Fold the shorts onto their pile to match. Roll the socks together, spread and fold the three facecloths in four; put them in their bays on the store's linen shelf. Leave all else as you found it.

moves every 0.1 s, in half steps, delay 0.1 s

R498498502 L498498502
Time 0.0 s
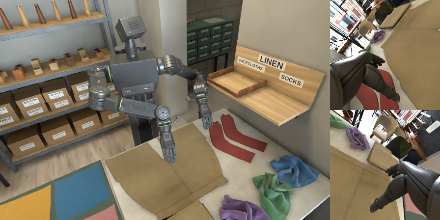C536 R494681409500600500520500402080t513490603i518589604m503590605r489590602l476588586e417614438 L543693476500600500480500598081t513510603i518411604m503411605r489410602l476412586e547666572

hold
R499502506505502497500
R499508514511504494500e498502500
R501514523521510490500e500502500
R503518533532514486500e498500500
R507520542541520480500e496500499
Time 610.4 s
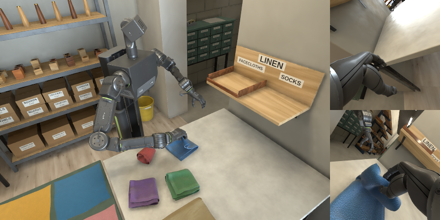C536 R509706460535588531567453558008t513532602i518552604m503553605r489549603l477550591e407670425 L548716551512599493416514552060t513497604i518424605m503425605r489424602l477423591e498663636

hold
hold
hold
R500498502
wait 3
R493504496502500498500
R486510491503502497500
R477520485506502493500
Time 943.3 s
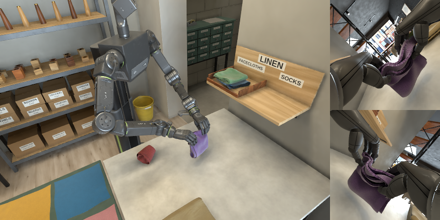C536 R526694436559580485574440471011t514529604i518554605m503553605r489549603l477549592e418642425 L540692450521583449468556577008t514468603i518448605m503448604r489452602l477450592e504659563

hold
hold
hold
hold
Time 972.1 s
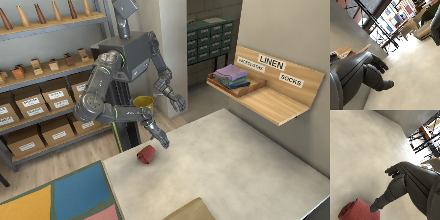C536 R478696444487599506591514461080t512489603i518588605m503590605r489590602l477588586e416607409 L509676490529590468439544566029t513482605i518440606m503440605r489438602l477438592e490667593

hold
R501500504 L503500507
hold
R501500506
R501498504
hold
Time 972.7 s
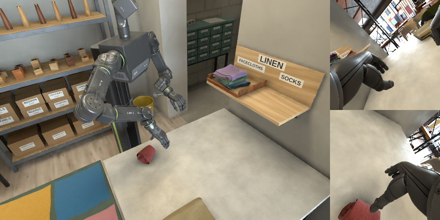C536 R479696445487599506591514461080t512489603i518588605m503590605r489590602l477588586e416608409 L509676490529590468439544566029t513482605i518440606m503440605r489438602l477438592e490666593

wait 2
Rt500498499i500504498m500501499
Rt500492496i500511494m500506496r500504498l500501499
Rt500486492i499516491m500512493r500511494l499506496
Rt499484489i500519487m500514491r500514491l498511491
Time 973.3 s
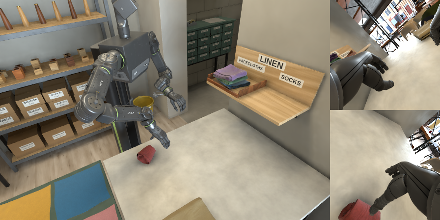C536 R479696445487599506591514461080t512481599i518595602m503596602r489594600l477588585e417608409 L509676490529590468439544566029t513482605i518440606m503440605r489438602l477438592e490666594

Rt500487489m500514490r500513490l498514488
Ri500510491m500510492l498512488
Ri500504496r500507494
Rt501499499r500505496l499505494
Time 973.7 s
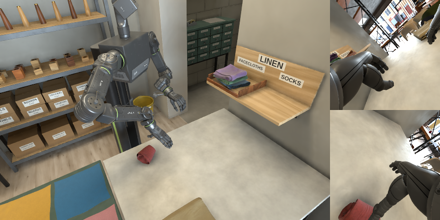C536 R479696445487599506591514461080t512469589i518611590m503610591r489608590l474602573e417608409 L509676490529590468439544566029t513482605i518440606m503440605r489438602l477438592e490666594

R497500503t500501501i500498501m501500501r500502498l500502497 L500500502500502500500
R491502504t500501501m501499501 L496510501502506500500
R483508504500502500500t500502502i500498502m500498502r500498502l500500501 L490522500504512501500
R474514505502504502500t500502502i500498502m500499501 L482540498505520503500
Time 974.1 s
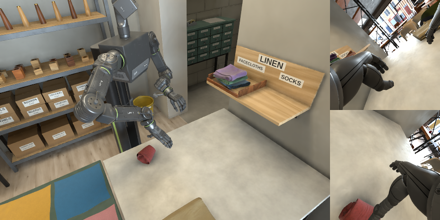C536 R478697445487599506591514461080t512470590i518609591m504610592r489610588l475603572e416608409 L509677490529590468440543567029t513482605i518440606m503440605r489438602l477438592e490666594

R466520505501506504500t500501501m500498501r500500501l500499501 L476552497507526506500
R462522506501506504500t500501501i500498502r500498502 L474560496509530506500
R459524507501506504500t500504503i500496502m500497501r500496503l501498502 L472564496511532506500
R459524507501506504500t500503503i500497502m500497503 L475566494511532506500
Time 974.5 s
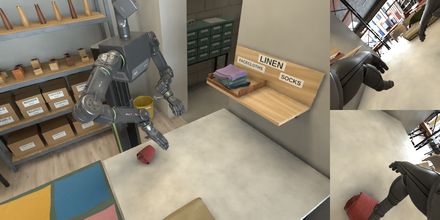C536 R472700446485599507589517458080t513472592i518606594m503607593r489607591l475602574e414609409 L505687489521592468451538578029t513482605i518440606m503440605r489438602l477438592e493665596

R458526507501506504500t500501501i500497502m500500501r500497502l501498502 L473566494511532506500
R458526505501506504500t500499499i500499501m500500501l500501500 L473566494511532506500e536486496
R458524505501506504500t500502502m500498501r500498502l501498502 L473564494511532506500
R464520506503506503500t500502501i500498501 L477554495509528506500
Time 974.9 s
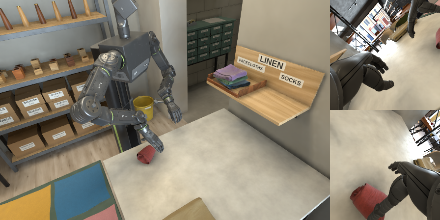C536 R466705446483598509587519455080t513474593i517603595m503606595r489604593l476601575e412610410 L500698488513595471465531588029t513482605i518440606m503440605r489438602l477438592e498663596

R472516506502504502500t501500500i500499501r500499501 L482542498507522506500
R482510506t501500500 L488526499
R491504504t500503502i500498501m500499500
Rt499502501i500499500m500498501 L498504502
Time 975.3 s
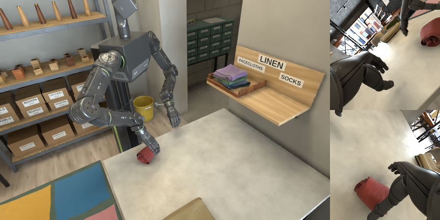C536 R462707447482598510586520454080t513475594i517602596m503604596r490603594l477597579e410611410 L498703487508596473472528592029t513482605i518440606m503440605r489438602l477438592e501662595

Rt499502501i500498501m500499501
Rt500499500i500501500
Rt500499500m500500501
R500502502
R498508502
R498518502t500501500m500499500r500499500
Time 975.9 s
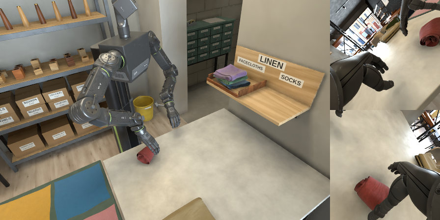C536 R462707447482598510586520454080t512476596i517602597m503603597r490603594l477597579e410611410 L498704487508596473472528592029t513482605i518440606m503440605r489438602l477438592e501662595

R495526503
R495532503i500499500m500499500
R495534503
R496534501t500501501i500499501m500499501r500500501l500501499
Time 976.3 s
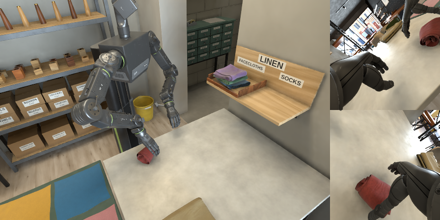C536 R461712447482598510586521454080t513477596i517601597m503602597r490602594l477597578e413614410 L498704487508596473472528592029t513482605i518440606m503440605r489438602l477438592e501662595

R496534501
R493536503t500501501i501500500m500501500r500499501
R495536503500502500500i500499500m500500501
R495532503
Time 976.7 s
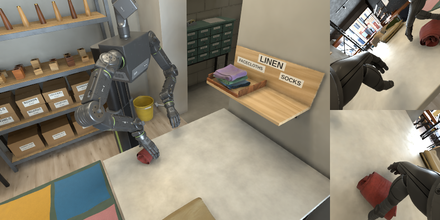C536 R461718447482598510586521453080t512478597i518601597m503602598r490602595l477597579e415617411 L498704487508596473472528592029t513482605i518440606m503440605r489438602l477438592e501662595

R498526502
R498518502500500500500m500499500
hold
hold
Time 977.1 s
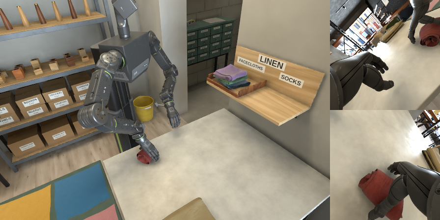C536 R460722447482598510586521453080t512479597i517600597m503601599r490601595l477597579e416620412 L498704487508596473472528592029t513482605i518440606m503440605r489438602l477438592e501662595

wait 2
Rt500502501i500501500r500498501l500499501
Rt500504502i500499500m500499500
Rt500501501i500499501m500498501r500498501
Rt500501500m500499500
Rt500504501i500498501m500499500
Rt500499500i500499501m500499501
R498500502t500502502i500496503m500497503r500497502l500497503
Rm500497503
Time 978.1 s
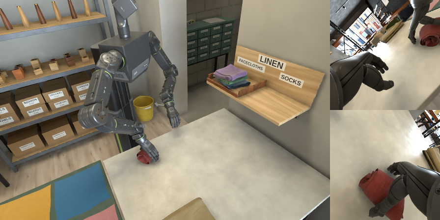C536 R460722447482598510586521453080t512482599i517599599m503599600r490599597l477596580e416620412 L498704487508596473472528592029t513482605i518440606m503440605r489438602l477438592e501662595

Ri500498501m500499500r500497502
Rt500506502i500497501m500498500r500495503l500496503
Rt500507502i500497501r500495503l500496503
Rm500498501
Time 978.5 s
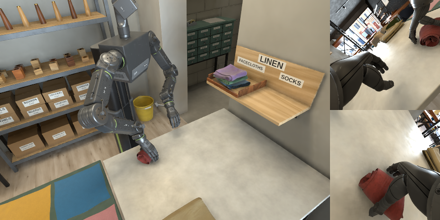C536 R460722447482598510586521453080t512486601i517595601m504596601r490594600l477592583e416620412 L498704487508596473472528592029t513482605i518440606m503440605r489438602l477438592e501662595

R497498503t500502501m500499501
Rt501501500i500499500m500498501
Rt500502500i500498501r500499501l500499501
Rm500498501r500498501
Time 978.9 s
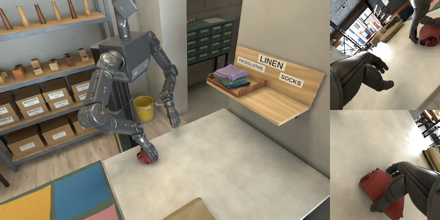C536 R460722447482598510586521453080t513490602i517592602m504596602r490591601l477589585e416620412 L498704487508596473472528592029t513482605i518440606m503440605r489438602l477438592e501662595

hold
Rt500501501m500498501l500499501
Ri500499500
hold
Rt500501500m500498501r500499500
Ri500499501
hold
Rm500498501
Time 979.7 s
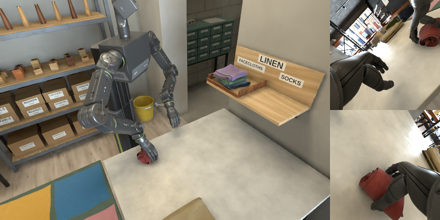C536 R460722447482598510586520453080t512493603i517590603m504594602r490589602l477587586e416620412 L498704487508596473472528592029t513482605i518440606m503440605r489438602l477438592e501662595

Rm500497501r500499500l500499500
Rt500501501
R497500503
Ri501499500
hold
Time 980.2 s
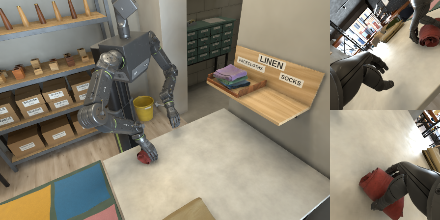C536 R460722447482598510586520453080t512494604i518588604m504594603r490588602l477584588e416620412 L498704487508596473472528592029t513482605i518440606m503440605r489438602l477438592e501662595

Rt500501500m500497501
Rt500505502i500496502m500493503r500495500l499499501
hold
Rt500499500i500498501m500495501r500499500l499501499
Rm500492501l500502499
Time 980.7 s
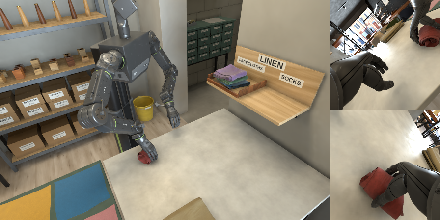C536 R460721447482598510586520453078t512497605i518585605m503591604r490584602l477583588e416620412 L498704487508596473472528592029t513482605i518440606m503440605r489438602l477438592e501662595

Rt500500499i500497500m500495501r500499500l500499500
R497502503m500493501l500502499
Rt500503501m500496501r500495500l500498501
R495502503t500508501i500496501m500495501r499495500l500496502
Rm500495501
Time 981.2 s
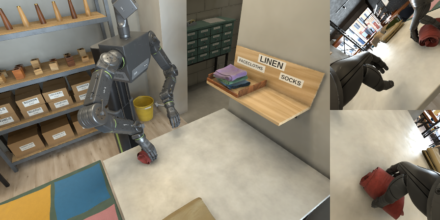C536 R460722447482598510586520453074t512497605i518582605m503586604r490581602l476584588e416620412 L498704487508596473472528592029t513482605i518440606m503440605r489438602l477438592e501662595

hold
Rr500499500
Rt500502500i500498500r500498500l500499501
R497500503
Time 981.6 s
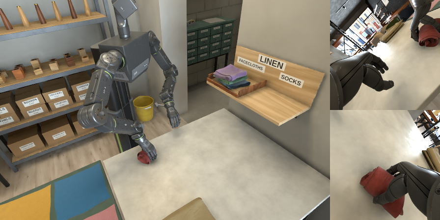C536 R460722447482598510586520453064t512504606i518578606m504584605r489578602l476580590e415620412 L498704487508596473472528592029t513482605i518440606m503440605r489438602l477438592e501662595

R495500503m500497501l500498501
Rt500502500r500499500
Ri500499500m500497500
R497502503r500499500
R497502503m500497500r500498500l500499500
R497500503t500502500i500499500
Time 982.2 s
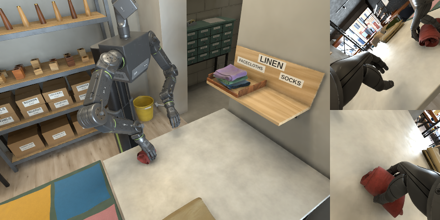C536 R459722447482598510586520453060t512506606i518576606m503581605r489576602l477577591e415620412 L498704487508596473472528592029t513482605i518440606m503440605r489438602l477438592e501662595

hold
Rr500499500
R497500503i500499499m500498500r500498500l500499501
hold
Rt500502499i500499499m500498500
Rt500503499i500498500m500497500r500498500l500498500
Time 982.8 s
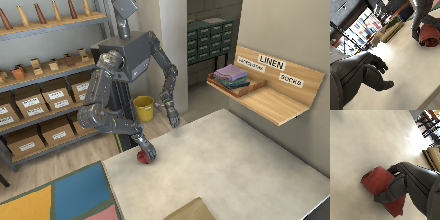C536 R459722448482598510586521453057t513508605i518575605m504579605r489574602l476576591e415620412 L498704487508596473472528592029t513482605i518440606m503440605r489438602l477438592e501662595

Rt500503499i500497500m500496500r500497500l500497500
Rt500505499i500495500m500495500r500495500l500496500
Rt500505500i500495500m500495500r500495500l500495500
Rt500505500i500495500m500495500r500495500l500495500
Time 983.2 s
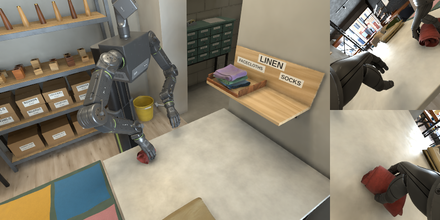C536 R459722448482598510586521453048t513512604i518571605m504574605r489570602l477572592e415620412 L498704487508596473472528592029t513482605i518440606m503440605r489438602l477438592e501662595

Rt500505500i500495500m500495500r500495500l500496500
Rt500505500i500495500m500496500r500495500l500496500
Rt500505499i500495500m500496500r500495500l500496500
Rt500505499i500496500m500496500r500495500l500496500
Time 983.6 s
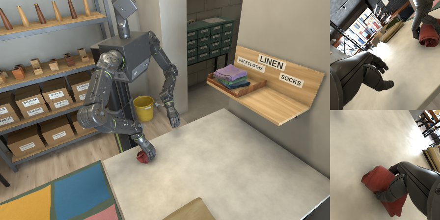C536 R459722448482598510586521453039t513516604i517566605m504569605r489566602l477567592e415620412 L498704487508596473472528592029t513482605i518440606m503440605r489438602l477438592e501662595

Rt500505499i500496499m500496500r500496500l500496500
Ri500496500m500496500r500496500
Rt500502500l500497500
Rr500497500
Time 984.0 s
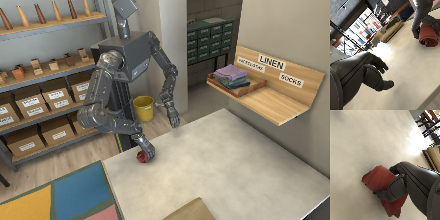C536 R459722448482598510586521453029t513520604i517561605m504563605r489559602l476560592e415620412 L498704487508596473472528592029t513482605i518440606m503440605r489438602l477438592e501662595

Rt500501500m500499500r500497500l500497500
hold
Rt500500501r500498500
hold
Rm500499500r500498500
Rl501498500
Rt500502499m500498500r500498500
Ri500498500
Rl500499500
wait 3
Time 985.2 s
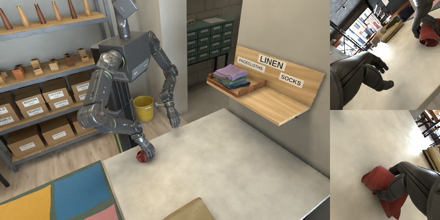C536 R459722448482598510586521453028t513519604i517559606m504560605r489556603l477556592e415620412 L498704487508596473472528592029t513482605i518440606m503440605r489438602l477438592e501662595

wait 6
R500492502
R500484502
R500472500
R500466500
R500462500
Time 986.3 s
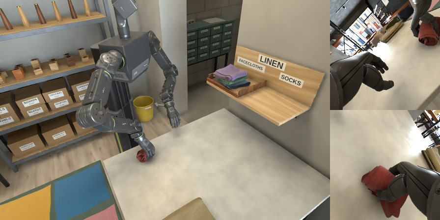C536 R459719448482598510586521453028t513519604i517559606m504560605r489555603l477556592e414618412 L498704487508596473472528592029t513482605i518440606m503440605r489438602l477438592e501662595

R502460500
R504460501500498500500
R504460499500496500500
R507462497
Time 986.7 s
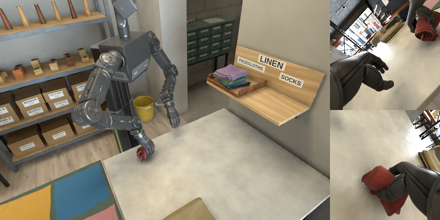C536 R459712447482598510586521454028t513519604i517559606m504560605r489555603l477556592e411614411 L498704487508596473472528592029t513482605i518440606m503440605r489438602l477438592e501662595

R509462498498496500500
R513462497498496500500
R515462497500494500500
R517464496
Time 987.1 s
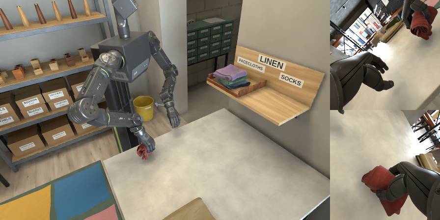C536 R461707447482598509587520455028t513519604i517559606m504560605r489555603l477556592e409612410 L498704487508596473472528592029t513482605i518440606m503440605r489438602l477438592e501662595

R517464496500496500500
R515470495
R511476496500496500500
R507486497500498500500
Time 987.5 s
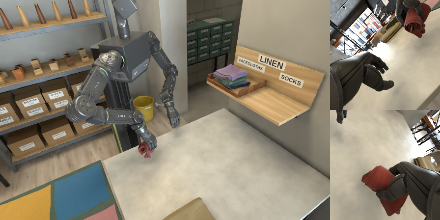C536 R464702445481598509588521457028t513519604i517559606m504560605r489555603l477556592e407609410 L498704487508596473472528592029t513482605i518440606m503440605r489438602l477438592e501662595

R504492501
hold
hold
hold
hold
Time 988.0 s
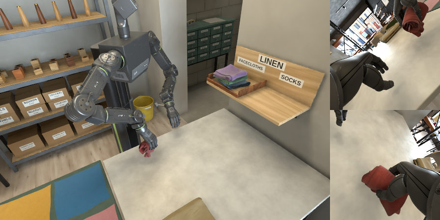C536 R464701445481598509588521458028t513519604i517559606m504560605r489555603l477556592e406608410 L498704487508596473472528592029t513482605i518440606m503440605r489438602l477438592e501662595

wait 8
R508496500500498500500
R517492498500496500500t500499500i500501500m500501500r500502500l500503500
R530488494500494500500t500498500i500503500m500502500r500506500l500506500
R537486492500492500500i500502500m500501500l500507500
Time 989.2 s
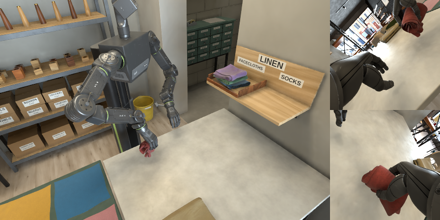C536 R465701445481598509589521459028t513519604i517559606m504561605r489556603l477557592e407608410 L498704487508596473472528592029t513482605i518440606m503440605r489438602l477438592e501662595

R541486491500490500500r500504499
R543486491498490500500m500499500l500501500
R545484489498490500500
R545484491500490500500t500501500i500499499m500498500r500499500l500499500
